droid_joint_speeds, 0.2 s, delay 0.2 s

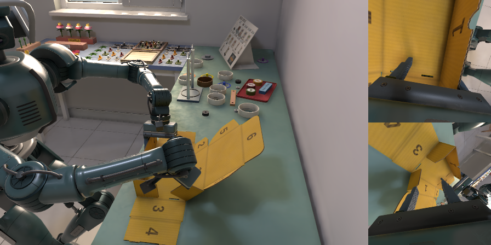R joints 82 24 -64 49 109 -98 -37, 580 -130 890, -19 60 -78, -86 28 43, 59. L joints 75 36 -79 97 -95 79 -31, 477 87 776, 3 -27 -96, -100 1 -3, 83. Torso joints 253. Base. Camera 721 -722 1415, -16 84 -51, 98 19 0

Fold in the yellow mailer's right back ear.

[-0.13, -0.28, 0.02, -0.27, -0.03, -0.06, -0.46, 0.36, 0.00, -0.01, 0.00, 0.00, 0.00, 0.01, 0.01, 0.24, -0.001, 0.000, 0.000, 0.00]
